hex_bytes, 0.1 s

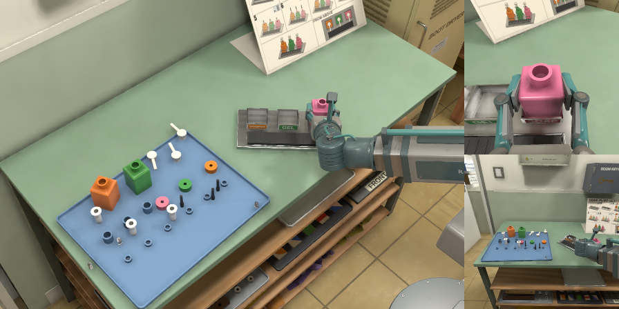R 252 1117 1076, 2 33 94, 100 0 -2, 49. Base. Camera 1184, 1 77 63, 100 -1 0

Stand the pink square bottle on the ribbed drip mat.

7E080280980080080093A800800800
